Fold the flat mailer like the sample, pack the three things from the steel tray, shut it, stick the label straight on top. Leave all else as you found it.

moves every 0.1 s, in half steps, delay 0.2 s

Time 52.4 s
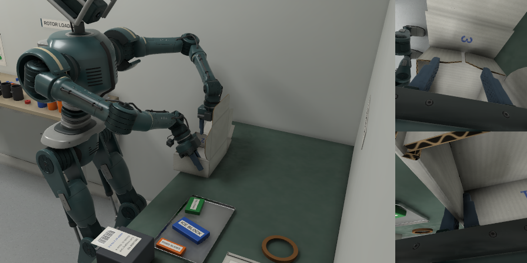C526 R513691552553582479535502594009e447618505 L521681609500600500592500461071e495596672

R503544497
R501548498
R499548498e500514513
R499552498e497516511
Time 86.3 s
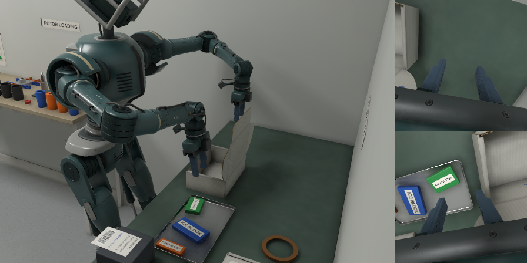C526 R507669508512599494549499587059e449600454 L550658607500600501541499591050e515592672

R477502407505516509500e434490467
R503504403505516509500
R523512406504516507500
R531528412504516507500
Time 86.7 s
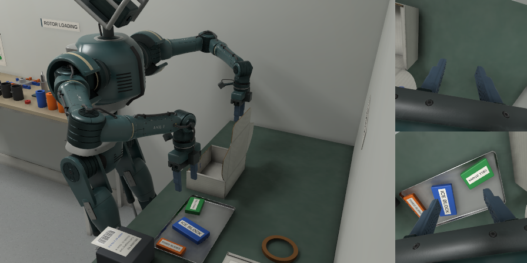C526 R500669487505600497559499581072e435599447 L550658607500600501541499591050e515592672

R528550431504512505500
R518578463
R507576488500502500500
R501540498
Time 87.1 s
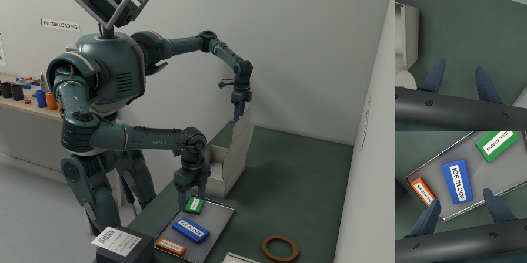C526 R505677470500600500567500574072e436604448 L550658607500600501541499591050e515592672

R500510500
hold
hold
hold
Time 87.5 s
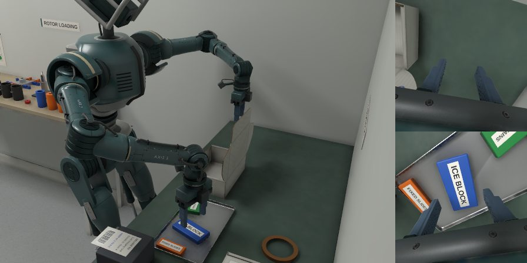C526 R506685469500600500567500574072e437606449 L550658607500600501541499591050e515592672

hold
R498498501
R496498501
hold
hold
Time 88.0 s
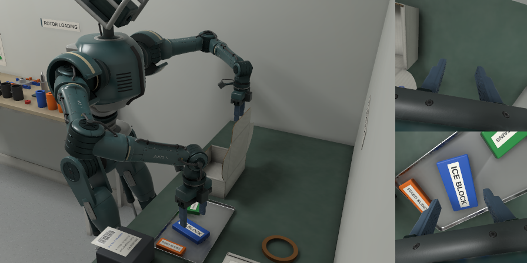C526 R505685469500600500567500574072e437606448 L550658607500600501541499591050e515592672

hold
R495526504500498500500
R492552507500496500500e508516506
R493548504
R496530501
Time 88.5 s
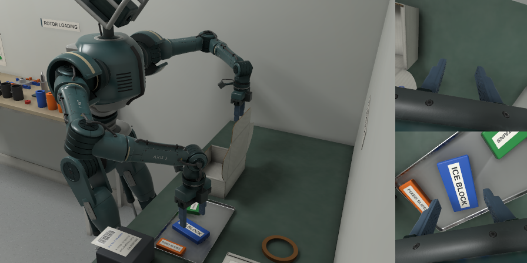C526 R504689470500600500566500575072e437608449 L550658607500600501541499591050e515592672

R499522502
R501520502
R500512500
R499504498
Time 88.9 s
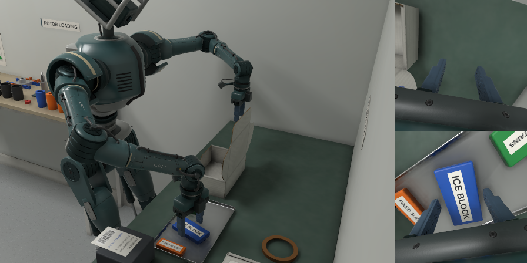C526 R504696471500600500566500575072e438610450 L550658607500600501541499591050e515592672

hold
R500500500500500500494
hold
R500500500500500500494
